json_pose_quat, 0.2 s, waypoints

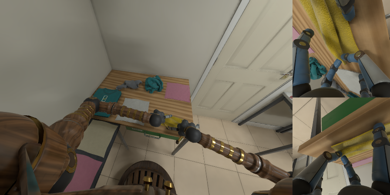R 513 -226 815, 56 -7 -82, 81 25 53, 1, tips 0 -9 180, 129 1 171, 0 12 180, -117 0 176. L 563 -6 816, 56 -6 -82, -81 -25 -54, 3, tips 0 12 175, 117 0 176, 0 -10 174, -116 -3 177. Base. Head 11 49. Camera 111 13 1593, 64 12 -76, 18 -98 0
{"right": {"position": [0.513, -0.226, 0.815], "rotation": [0.255, 0.591, 0.750, 0.154], "gripper": 0.001, "thumb": [0.000, -0.009, 0.180], "index": [0.129, 0.001, 0.171], "middle": [0.000, 0.012, 0.180], "ring": [-0.117, 0.000, 0.176]}, "left": {"position": [0.563, -0.006, 0.816], "rotation": [0.159, -0.751, 0.590, -0.251], "gripper": 0.003, "thumb": [0.000, 0.012, 0.175], "index": [0.117, 0.000, 0.176], "middle": [0.000, -0.010, 0.174], "ring": [-0.116, -0.003, 0.177]}, "base": [0.000, 0.000, 0.000], "head": [0.184, 0.855]}

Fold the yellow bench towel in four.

{"right": {"position": [0.513, -0.226, 0.817], "rotation": [0.257, 0.590, 0.751, 0.151], "gripper": 0.033, "thumb": [0.000, -0.029, 0.179], "index": [0.141, 0.000, 0.162], "middle": [0.000, 0.033, 0.179], "ring": [-0.141, 0.000, 0.162]}, "left": {"position": [0.562, -0.005, 0.816], "rotation": [0.153, -0.752, 0.588, -0.255], "gripper": 0.038, "thumb": [0.000, 0.032, 0.178], "index": [0.141, 0.000, 0.162], "middle": [0.000, -0.032, 0.178], "ring": [-0.138, 0.000, 0.164]}}
